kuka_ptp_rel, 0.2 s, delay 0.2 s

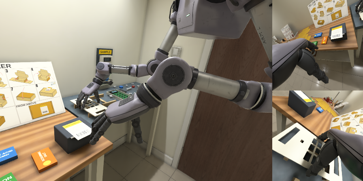R joints 12 -2 75 31 -67 -63, 494 -163 35, 1 1 -100, 57 82 1, 96, tips 15 -18 120, 26 109 123, 5 109 124, -16 109 120, -39 98 105. L joints -42 14 139 3 -60 12, 260 300 188, 0 0 -100, -100 0 0, 96, tips 15 12 123, 26 -105 124, 5 -106 125, -16 -106 122, -40 -102 103. Torso joints 698. Base. Camera 233 633 443, -1 -95 -32, -99 -4 13

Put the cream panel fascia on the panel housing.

R: PTP_REL {A1 -3.50, A2 4.86, A3 7.43, A4 4.55, A5 -3.78, A6 2.39}
R: SET_index({index_x 1.1, index_y -0.3, index_z 0.7})
R: SET_ring({ring_x 0.0, ring_y -1.5, ring_z 0.1})
L: PTP_REL {A1 -0.03, A2 0.30, A3 -0.01, A4 0.02, A5 0.05, A6 0.26}
